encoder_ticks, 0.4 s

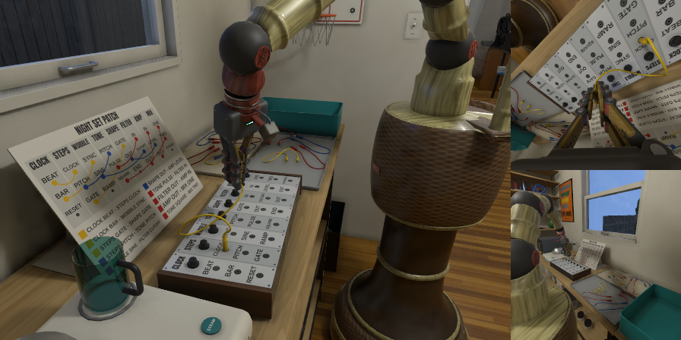R joints -35 42 27 50 -17 69 95, 675 353 999, 6 -29 -95, 80 59 -13, 8. Torso joints 287. Base. Camera 687 1012 1318, -7 -90 -42, -100 8 0
1654,2521,2351,2619,1853,2834,3126,8,287,0,0,2048

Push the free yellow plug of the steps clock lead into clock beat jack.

1576,2614,2294,2571,1680,2912,2756,0,287,0,0,2048
